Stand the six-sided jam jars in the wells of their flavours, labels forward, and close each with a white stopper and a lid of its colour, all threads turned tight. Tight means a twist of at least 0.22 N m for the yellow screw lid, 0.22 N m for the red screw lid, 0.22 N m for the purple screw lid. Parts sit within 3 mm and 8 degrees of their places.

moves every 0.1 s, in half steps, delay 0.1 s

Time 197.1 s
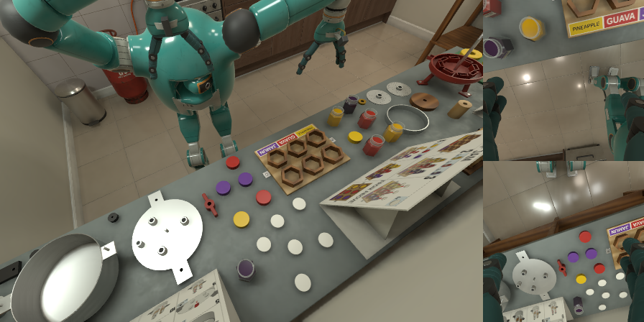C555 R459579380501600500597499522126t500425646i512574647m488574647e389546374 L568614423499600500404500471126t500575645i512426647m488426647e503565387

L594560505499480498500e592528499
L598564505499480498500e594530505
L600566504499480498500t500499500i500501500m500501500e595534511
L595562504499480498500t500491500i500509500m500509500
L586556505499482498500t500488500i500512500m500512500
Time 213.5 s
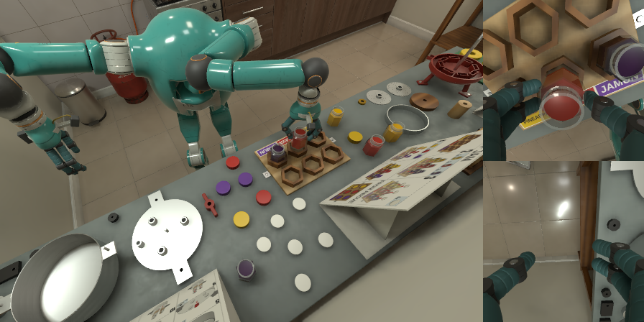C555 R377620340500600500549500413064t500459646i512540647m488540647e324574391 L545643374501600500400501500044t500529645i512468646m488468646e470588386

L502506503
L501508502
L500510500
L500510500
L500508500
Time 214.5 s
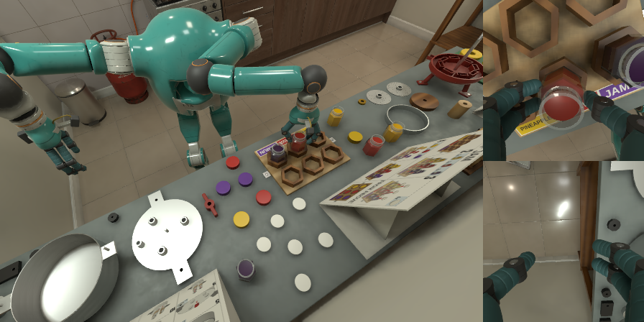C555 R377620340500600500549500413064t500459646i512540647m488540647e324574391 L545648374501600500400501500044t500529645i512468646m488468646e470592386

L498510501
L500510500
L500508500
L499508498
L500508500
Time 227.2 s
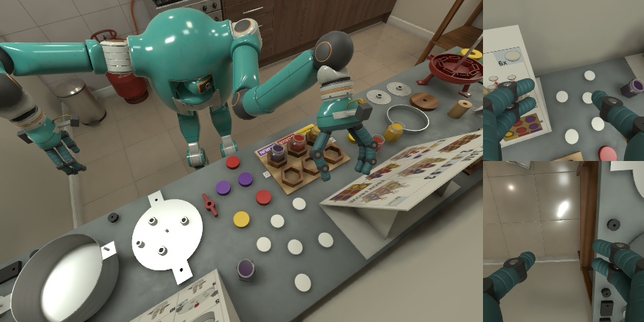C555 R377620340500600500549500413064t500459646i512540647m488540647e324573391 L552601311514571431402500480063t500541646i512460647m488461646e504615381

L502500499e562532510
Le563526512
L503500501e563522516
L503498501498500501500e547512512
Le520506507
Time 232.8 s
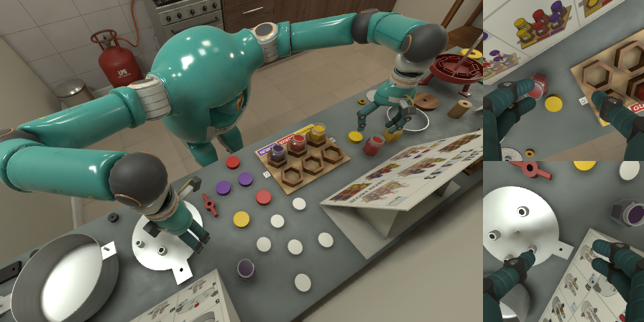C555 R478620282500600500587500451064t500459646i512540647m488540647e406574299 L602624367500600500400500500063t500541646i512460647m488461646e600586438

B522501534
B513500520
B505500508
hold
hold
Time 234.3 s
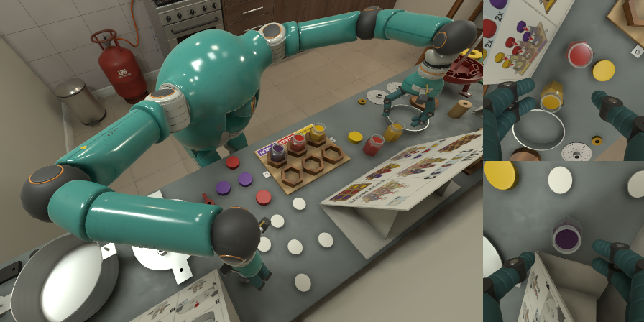C555 R496638271500600500575500434064t500459646i512540647m488540647e424578289 L624632380500600500431500572063t500541646i512460647m488461646e605591449

R500500500500500500500 L548528525502588499500
L541524522502578499500
L531518517501558497500
L521512511501538497500
L510506506502518499500
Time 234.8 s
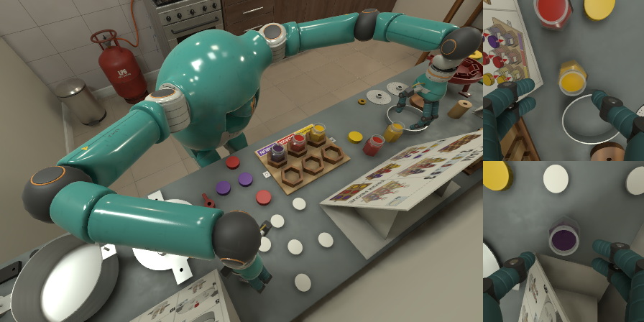C555 R496638271500600500575500434064t500459646i512540647m488540647e424578289 L633638385500600500483500599063t500541646i512460647m488461646e605593452

L503502501500506500500
hold
hold
R502516503t500503500i500497500m500497500 L496510505502502499500t500497500i500503500m500502501
R505536504t500506500i500496500m500496500 L493524509t500495499i500504499m500504500
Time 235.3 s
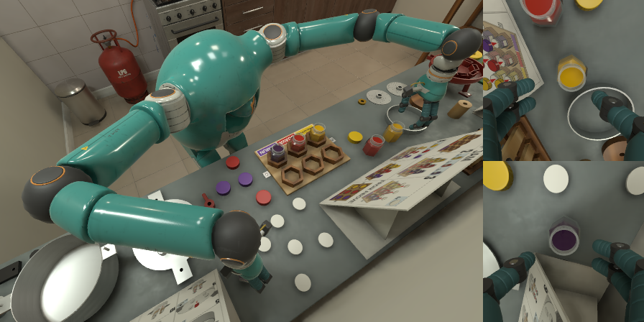C555 R496638271500600500575500434064t500459646i512540647m488540647e424578289 L634639385500600500489500599063t500541646i512460647m488461646e605594452

R505556504t500503500i500497500m500497500 L493542511500504500500t500498500i500503500m500502501
R502566503t500506499i500495500m500495500 L491556512500506500500t500494499i500505499m500505499
R501554502t500503500i500497500m500497500e505504497 L494558510t500501500i500500501m500500501
R501532502t500505500i500495500m500495500 L498552504t500496500i500504500m500504500
R500512500t500505500i500495500m500495500 L498536501t500495500i500505500m500505500
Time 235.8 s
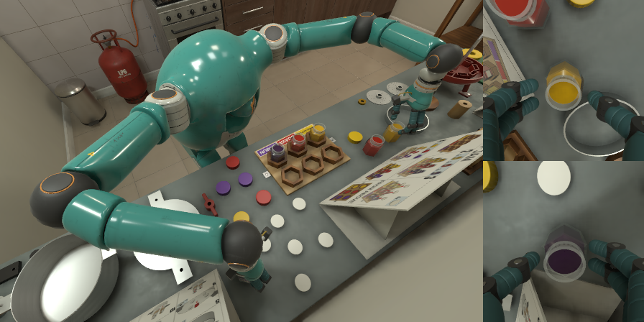C555 R497652272500600500575500434052t500466645i512535647m488535647e426580287 L632651388500600501492499600054t500536645i512464647m488464647e605599457

Rt500505500i500495500m500495500 L500522500t500495501
R500500500t500501500i500499500m500499500 Lt500495500i500505500m500505500
Rt500509498i500493499m500493499 Lt500499500i500501500m500501500
R500500500t500519495i500486497m500486497 Lt500490498i500507499m500507499
Rt500526491i500480495m500480495 Lt500481494i500515496m500515496
R500494500500496500500 Lt500475491i500520495m500520495
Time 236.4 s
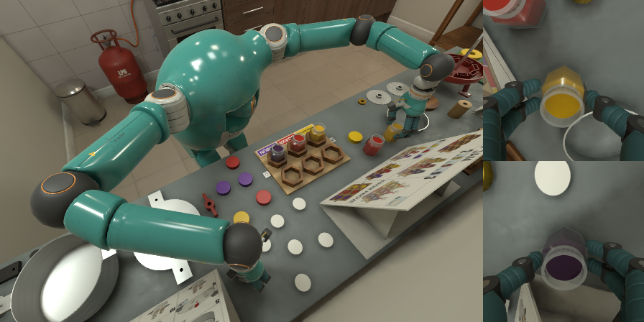C555 R497653272500600500575500434044t500470645i512532647m488531647e426580287 L632655388500600500492500600045t500530645i512468646m488468647e605600457

R503486501500488500500t500525491i500479494m500479494 L500500500
R508476505500470500500 L498488501t500475492i500521495m500521495
R511472507500450500500 L496472500
R513472511500432500500 L485446495499498498500e499474498
R515474514500418500500 L468424489499494498500e499468494
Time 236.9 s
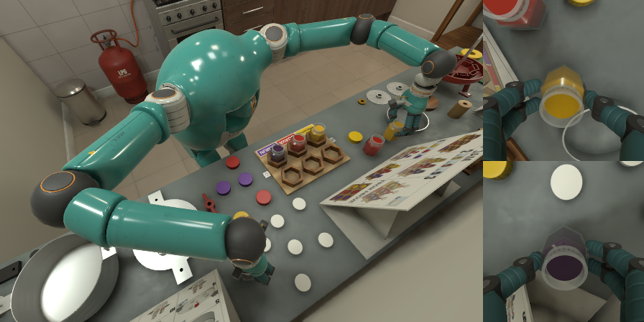C555 R499647273500600500594500465044t500470645i512531646m488531646e427580287 L630650388500600500492500600044t500530645i512469646m488469646e605597457

R518478515500412500500e513492499 L448414482498488501500e497466490
R517480513500410500500e513490499 L430416476498484501500e497466483
R517484513501410502500e515494498 L413434470499482503500e498474478
R517486513503410501500e517498497 L401458466501480502500e499482470
R520488514502408499500e517498497 L393486461500478500500e500492465
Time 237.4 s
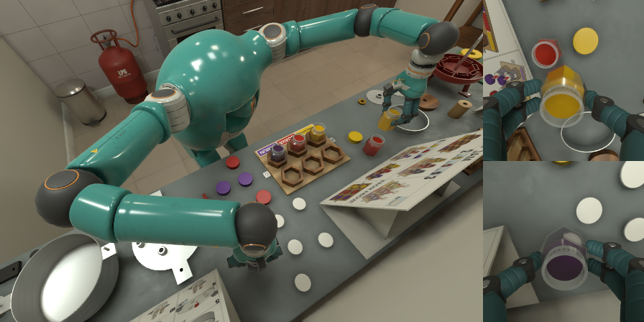C555 R504643277500600500588500547044t500470645i512531646m488531646e431578287 L610631381500600501477500597044t500530645i512469646m488469646e604590452

R519490512500408500500e515496498 L389508458498476501500e500502461
R517492513500410500500 L389530458498476504500e501510458
R517492513500412500500 L393542461499478503500
R517492513500416500500 L403544466499480503500
R513494511500426500500 L417542470499482503500
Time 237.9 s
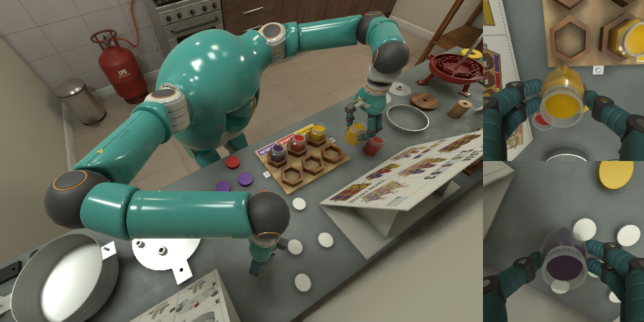C555 R509641281500600500524500597044t500470645i512531646m488531646e435578286 L582639370501600501457500590044t500530645i512469646m488469646e604592440

R510496508501446502500 L441534479498486501500
R506496506501466502500 L465522488498492501500
R504496502500484500500 L484510496
R501498502
hold
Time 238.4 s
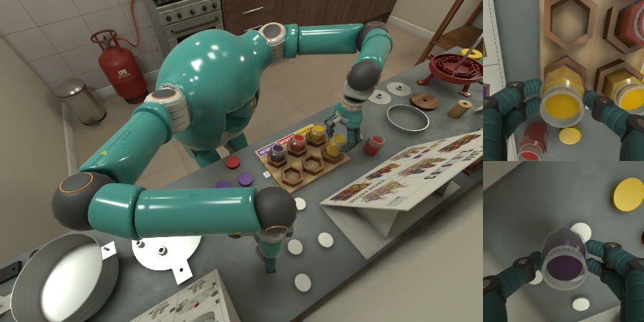C555 R510640282500600500495500600044t500470645i512531646m488531646e437579286 L573644367500600500451500587044t500530645i512469646m488469646e604595434

R500498500500500500500
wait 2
L502502503
L504504507500502500500
L503508505
L501508502
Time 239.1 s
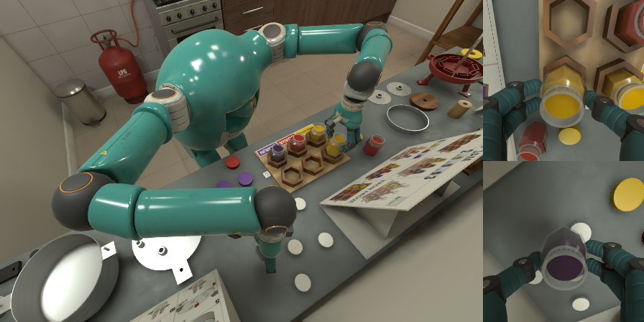C555 R511640282500600500495500600044t500470645i512531646m488531646e437578286 L573645368500600500452500588044t500530645i512469646m488469646e604596435

L500510500
L500510500
L501510502
L501510502
L500512500
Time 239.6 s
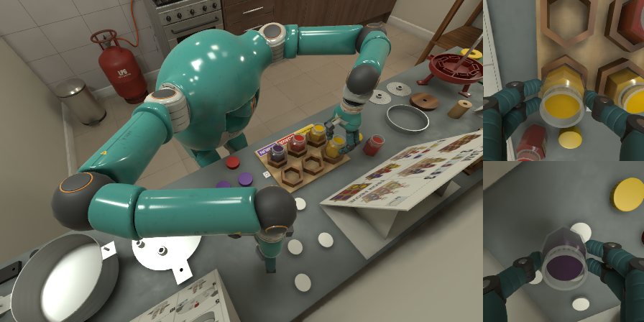C555 R511640282500600500495500600044t500470645i512531646m488531646e437578286 L573648368500600500452500588044t500530645i512469646m488469646e604597435

L499510498
L500510500
L500510500
L500510500
L500510500
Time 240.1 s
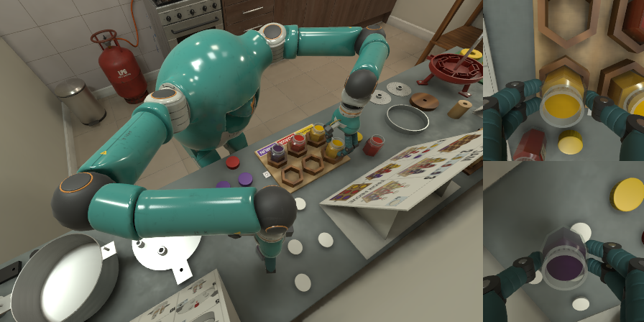C555 R511640282500600500495500600044t500470645i512531646m488531646e437578286 L573651368500600500452500588044t500530645i512469646m488469646e604599435

hold
hold
hold
R506498515502488499500 Lt500487497i500510498m500510498
R513496534502476499500 L501500502t500499500i500501500m500501500
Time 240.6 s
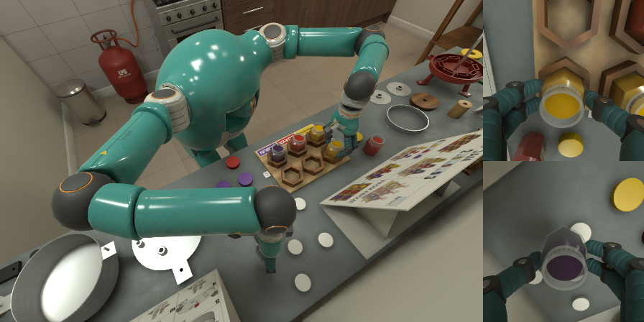C555 R511640283500600500492500600044t500470645i512531646m488531646e437579286 L573652368500600500452500588044t500530645i512469646m488469646e604599435

R524496560500460500500e522488501 Lt500502500i500499500m500499500
R534494582500444500500 L501500502t500503500i500498500m500498500
R540492599500432500500 Lt500503500i500497500m500497500
R544490609502426499500 L500496500t500509500i500492500m500492500
R546492612502422499500e574488507 L500488500
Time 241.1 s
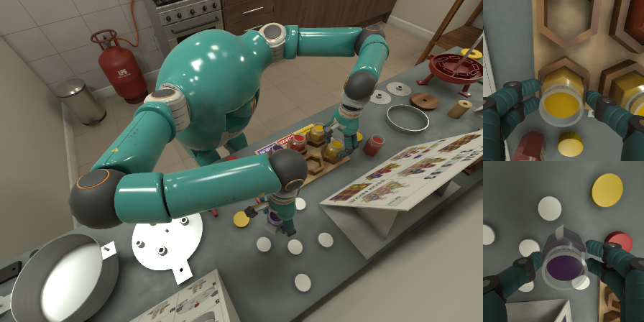C555 R520639306500600500442500581044t500470645i512531646m488531646e449576286 L573652368500600500452500588053t500535645i512464647m488465647e604599435

R546494612500422500500 L503478501500502500500i500495500m500495500e499480503
R547496614500422500500 L514466504500510500500i500499500
R545500611502424499500 L529456506500520500500
R540508599503432501500 L552458509502534499500
R534514585502442499500 L572466511501548497500
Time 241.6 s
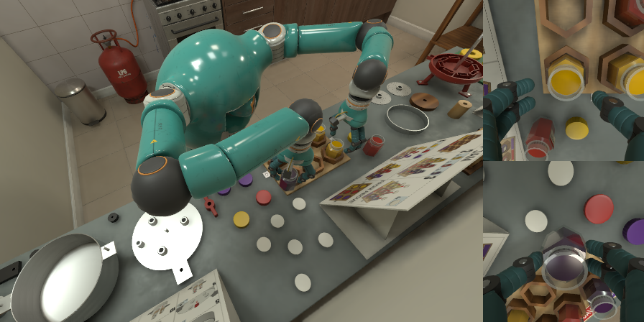C555 R532639336500600500403500523044t500470645i512531646m488531646e473575291 L580643369500600500466500594064t500541645i512460647m488460647e604594438

R524516560502460499500e552504521 L591478513501560497500
R514514536502476499500 L602490516503566498500
R506506515500488500500 L597498515503564498500
L582500512501556497500
L559500509501540497500
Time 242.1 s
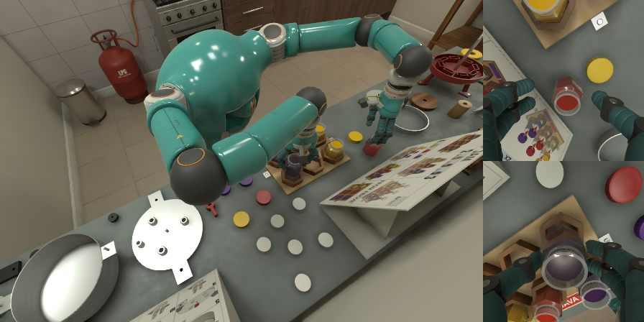C555 R536642345500600500400500501044t500470645i512531646m488531646e482576295 L605640373499600500521500598064t500541645i512460647m488460647e605594446

L538500505501526497500
L518500503
R500500500
hold
hold
L500500500500502500500
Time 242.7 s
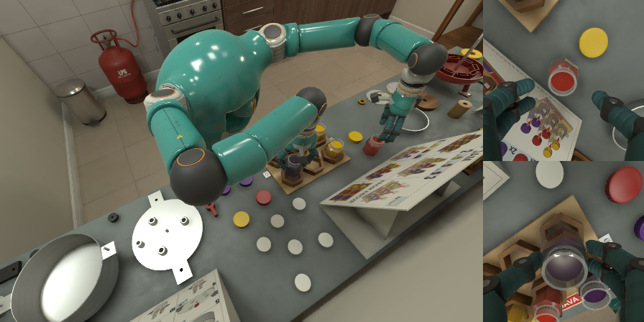C555 R536642345500600500400500501044t500470645i512531646m488531646e481577294 L610640374500600500532500595064t500541645i512460647m488460647e605595446

R502502499
R502504496
R504506495
R502508496
R502510499500498500500
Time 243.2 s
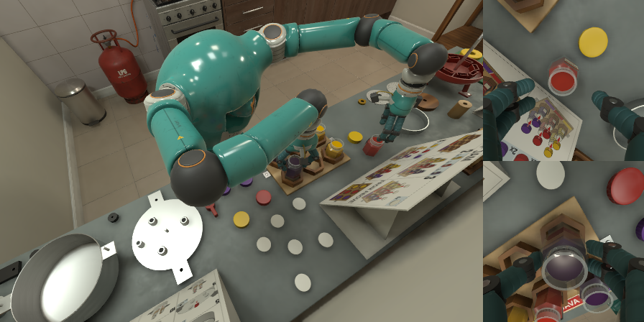C555 R536644344500600500400500501044t500470645i512531646m488531646e482578294 L610640374500600500533500594064t500541645i512460647m488460647e605595446

R500510500
R500508500
R500508500
R500510500
R500510500
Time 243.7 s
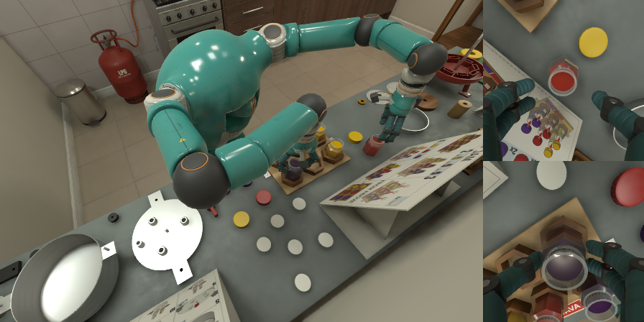C555 R537646344500600500400500500044t500470645i512531646m488531646e482579294 L610640374500600500533500594064t500541645i512460647m488460647e605595446

R500508500
R500508500
R498510501
R498510501
R500510500
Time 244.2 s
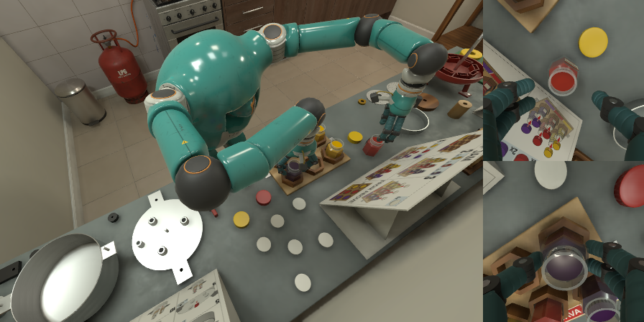C555 R536649344500600500400500500044t500470645i512531646m488531646e483581294 L610640374500600500533500594064t500541645i512460647m488460647e605595446

R500508500
R500504500
hold
hold
Rt500512497i500489498m500489498 L500518500t500498500i500502500m500502500
R500500500t500499500i500499500m500499500 L500538500500504500500t500491499i500507499m500507499
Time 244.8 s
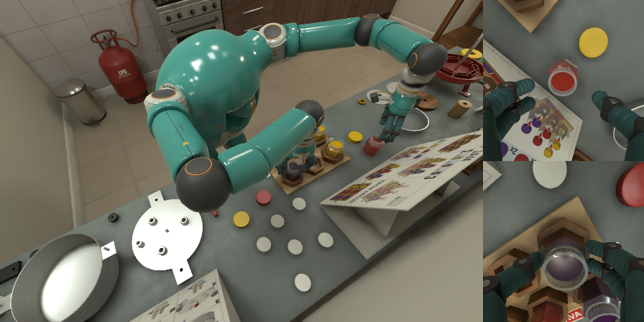C555 R536650344500600500400500500044t500470645i512532646m488531646e483581294 L610640374500600500533500594064t500541645i512460647m488460647e605595446

Rt500499500i500501500m500501500 L502560499t500497500i500502500m500503500
R502500499t500498500i500503500m500503500 L501568497500504500500t500490499i500508499m500508499e501522506
Rt500497500i500504500m500504500 L502554499t500496500i500505500m500505500
R500496500t500491500i500508500m500508500 L500532500t500496500
R499486498 L500514500t500496501i500499501m500499501
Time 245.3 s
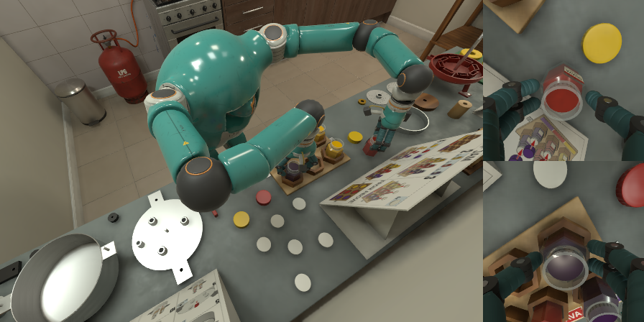C555 R537650344500600500400500500051t500467645i512535647m488535647e483581294 L610654374500600500536500593048t500532645i512467646m488467646e605600447

R500472496500504500500t500499500i500498500m500499500 L500506500t500492499i500506500m500506500
R504454484500514500500 Lt500483495i500514497m500513497
R509440464500526500500m500495500e476470498 Lt500476492i500521495m500521495
R518442436500546500500e470470497
R524456411500564500500e468480493 L500498500t500476492i500521495m500521495
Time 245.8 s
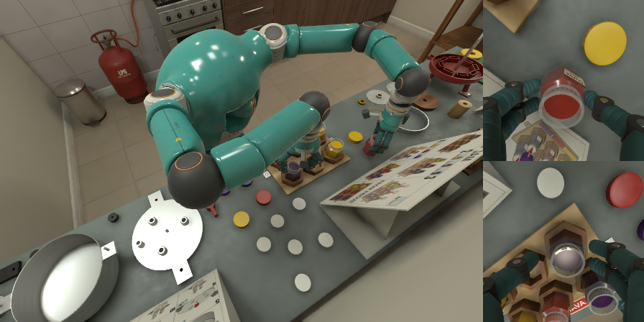C555 R539637336500600500402500521054t500464645i512535647m488535647e478575293 L609656374500600500536500593044t500530645i512468646m488469646e605601447

R528478395500578500500e474492492 L496488498m500520495
R530498385498584501500e482500492 L489474497
R530518385498584501500 L472452491499502498500
R528534390498582501500 L453434488500504500500
R525546401498574501500 L433416481500506500500
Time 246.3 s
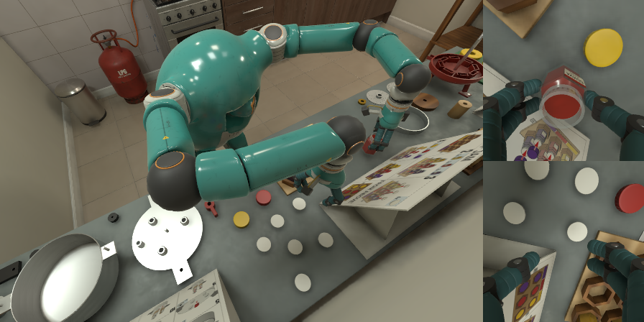C555 R546637309500600501438499578054t500464645i512535647m488535647e474577291 L605648372500600500537500593044t500530645i512469646m488469646e605597445

R522548415499564498500 L421412477500508500500
R516540437499546498500 L411424476500508500500e491460457
R511526459497530499500e503510501 L403440474501508502500e487450454
R506512483497514499500e505500501 L394462470499508503500e481458448
L388484468498510501500e482480438
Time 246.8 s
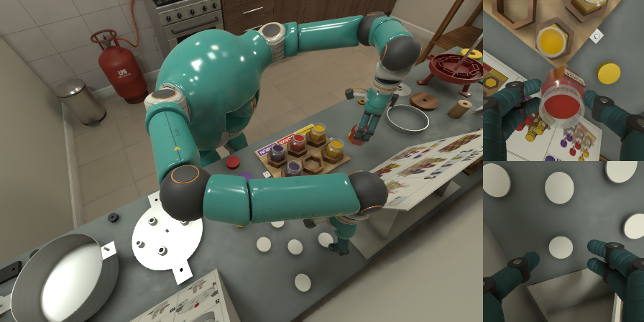C555 R550647291500600500479500598053t500464645i512535647m488535647e477582290 L583629366501600500543500590044t500530645i512469646m488469646e602586433

L394510470500510500500e482498434
R500500500500500500500 L405534473501508502500e484510437
L426556477499506503500e488520452
L446568483
L466556490500504500500
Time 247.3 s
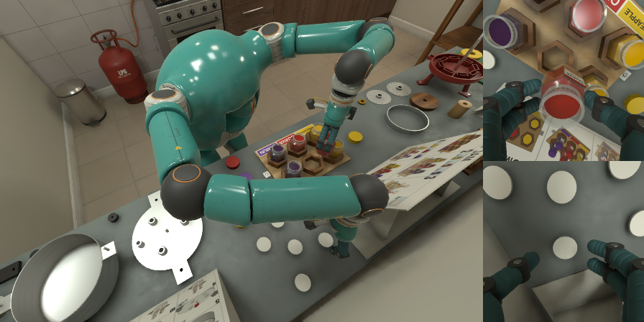C555 R551647291500600500480500598053t500464645i512535647m488535647e477583290 L558637359500600500550500587044t500530645i512469646m488469646e598590418

L480536493
L492520498
hold
R500500500
hold
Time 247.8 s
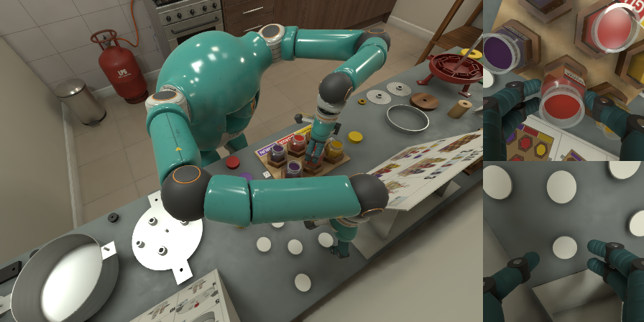C555 R551646291500600500480500598054t500464645i512535647m488535647e477583290 L554644358500600500551499586044t500530645i512469646m488469646e598593416

hold
L503502501500502500500
L505504501500504500500
L505506501
L503508501500502500500
L501508502
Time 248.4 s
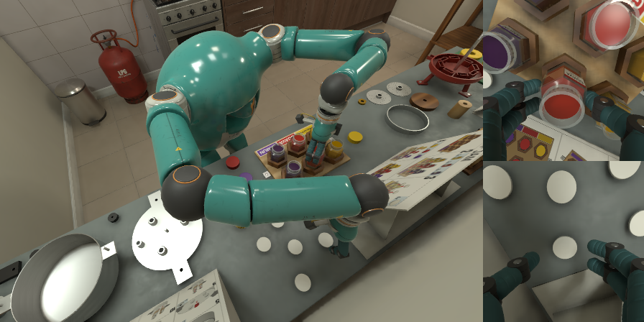C555 R551646291500600500480500598054t500464645i512535647m488535647e477583290 L555646358500600500552500585044t500530645i512469646m488469646e598594417

L500508500
L500510500
L500510500
L500508500
L500508500
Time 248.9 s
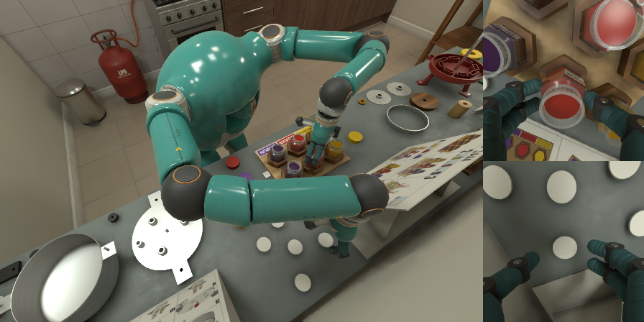C555 R551646291500600500480500598054t500464645i512535647m488535647e477583290 L555649358500600500553500585044t500530645i512469646m488469646e598595417

L500510500
L500510500
L500508500
L500508500
L500510500
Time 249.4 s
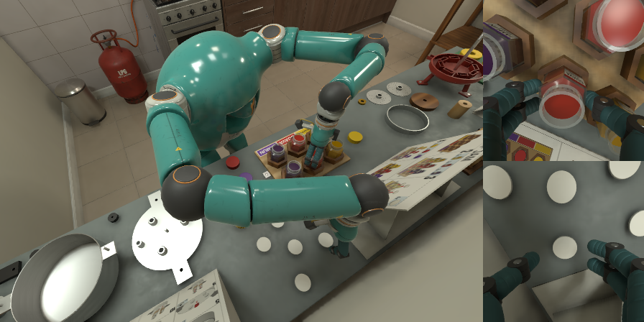C555 R551646291500600500480500598054t500464645i512535647m488535647e477583290 L555651358500600500553500585044t500530645i512469646m488469646e599597417

L500510500
hold
hold
R507518500t500504500i500497500m500496500 L500502500t500481495i500515497m500515497
R514536504m500497500 L500500500t500494498i500505499m500505499
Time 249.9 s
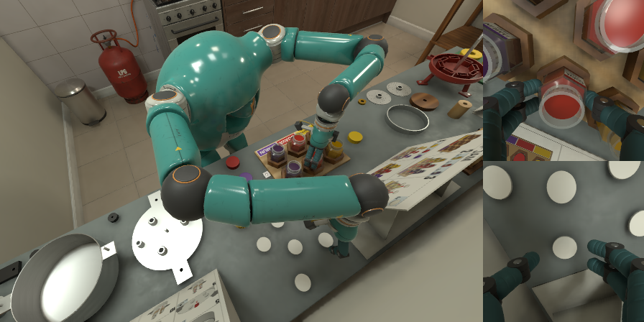C555 R551648291500600500480500598053t500465645i512534647m488534647e477583290 L555652358500600500553500585044t500530645i512468646m488469646e599597417

R515556505t500502500i500497500m500497500 L500498500t500501500i500499500m500499500
R512566505t500504500i500496500m500497500 Lt500502500i500498500m500498500
R508552502t500509498i500492498m500492498 Lt500503500i500497500m500497500
R504530502t500504500i500495500m500495500 L500496500t500504500i500496500m500496500
R500514500t500504500i500495500m500495500 L500488500t500509500i500493500m500493500
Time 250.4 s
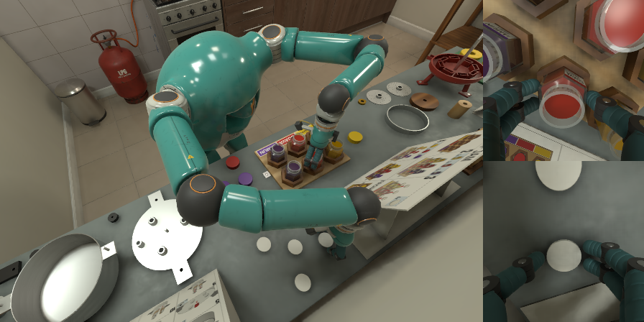C555 R554661292500600500480500598037t500473644i512527646m488527646e481590291 L555652358500600500553500585051t500534645i512465647m488465646e599597417

Rt500498501i500497501m500497501 L501478502t500502500i500501500m500500501
Ri500496501m500496501 L510460508498500501500i500502500m500502500
Ri500495500m500495500 L523444515
Ri500495500m500495500 L540440528
R499502498i500494500m500494500 L558446540502498499500
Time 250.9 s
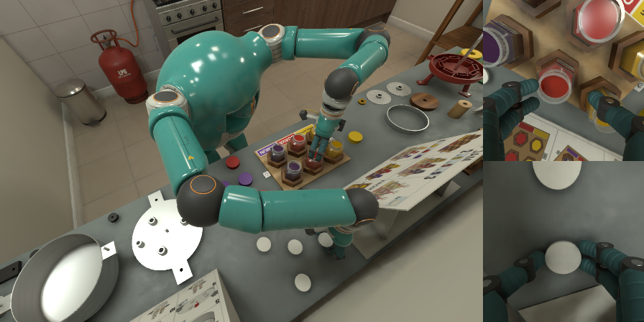C555 R554661292500600500480500598036t500470645i512523647m488524647e481591290 L561639362500600500553501585053t500536645i512465647m488465646e600592423

R494492501t500503499i500497499m500497499 L575464553e521480578
R488480507499498498500t500511498i500493498m500494498 L584480560500498500500e517486592
R475460524499492498500t500518495i500490496m500490496e474468495 L582494556
R455446543500486500500t500519494i500488496m500488496e461458493 L572500551502498499500
R443436561500482500500t500518494i500487495m500487496e451458492 L552500537
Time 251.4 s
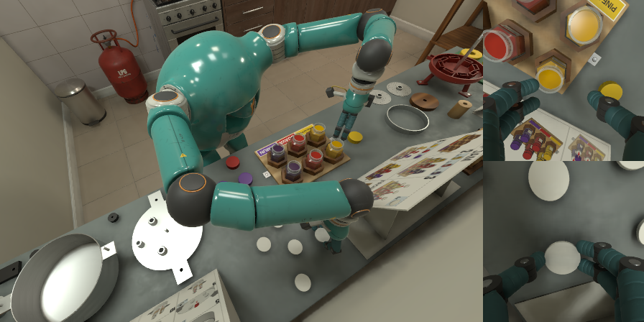C555 R546652299501600500473500596032t500473645i512522647m488523646e475584289 L582635377500600500551500586053t500536645i512465647m488465646e604589445

R437438579501478502500i500486496m500486496e453460495 L532502523
R445438591501476502500t500517495e469460502 L515502510
R457440600501474502500e486462508 L506502503
R473446607501474502500e509464515
R488456609501474502500e532468523 L500500500
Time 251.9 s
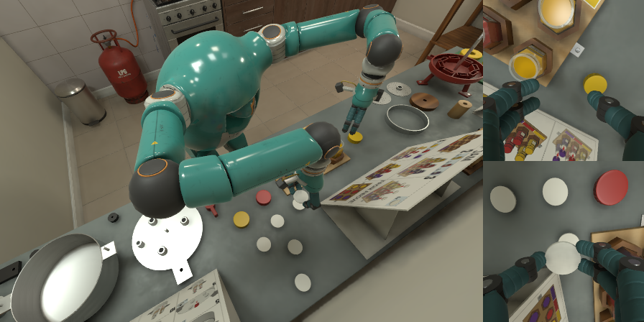C555 R535638322501600500453501588032t500473645i512521647m488523646e468574290 L585636379500600500551500586053t500536645i512465647m488465646e604589449

R501474604501476502500
R508494593501480502500
R509510567503486501500
R509514539502492499500
R505510516
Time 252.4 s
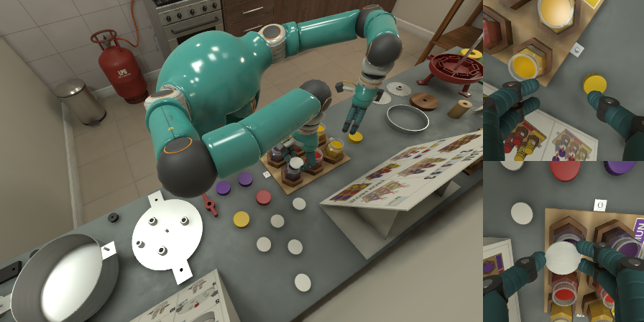C555 R536636343500600500440500580032t500473645i512521647m488523646e479571296 L585636379500600500551500586053t500536645i512465647m488465646e604589449

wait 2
R500500500
hold
R498504504
R496508505
R497510502
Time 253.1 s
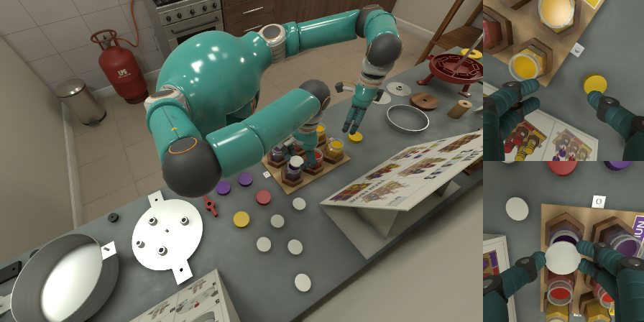C555 R536637344501600500439500580032t500473645i512521647m488523646e480572296 L585635379500600500551500586053t500536645i512465647m488465646e604589449

R498510501
R500510500
R500512500
R500512500
R500512500e501498502
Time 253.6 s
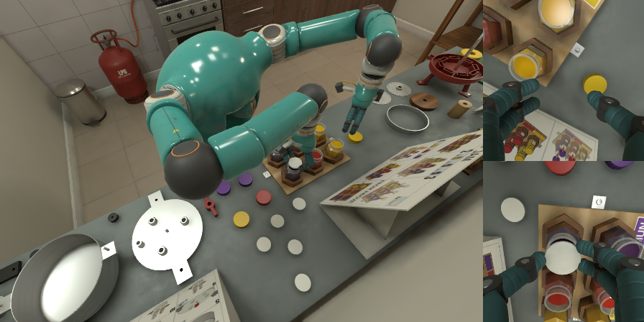C555 R536640344500600500439500580032t500473645i512521647m488523646e480573295 L585635379500600500551500586053t500536645i512465647m488465646e604589449

R500512500
R500510500
R500510500
R500512500
R500500500
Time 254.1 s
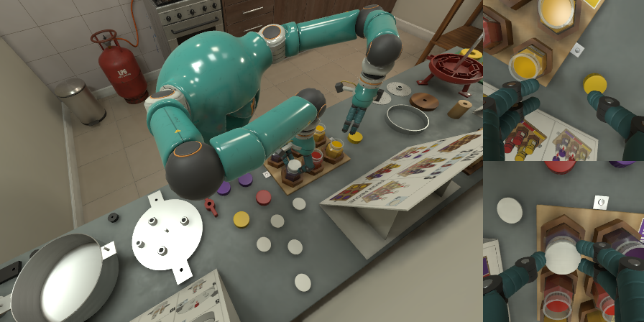C555 R536643344501600500439501580032t500473645i512521647m488522646e481574295 L584635379500600500551500586053t500536645i512465647m488465646e604589449

hold
hold
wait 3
R498500501t500514496i500489497m500489497
R498498501t500505499i500496499m500496499
R500498500t500499500i500501500m500501500
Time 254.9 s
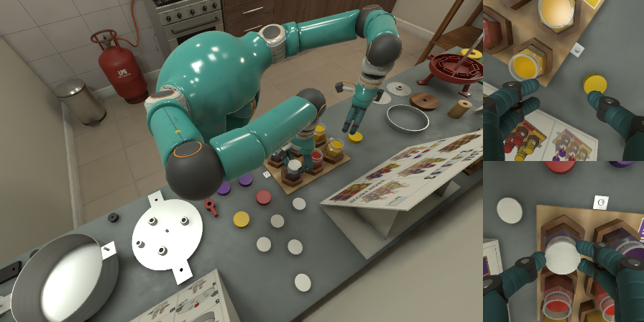C555 R536642344501600500439500580033t500472645i512521647m488523646e480573295 L585635379500600500551500586053t500536645i512465647m488465646e604589449

Rt500498500i500502500m500502500
Rt500497500i500503500m500503500
R500498500t500497500i500504500m500504500
R498490497501504502500t500492500i500512500m500510500
R496478489501510502500t500494500i500510500 L499500498
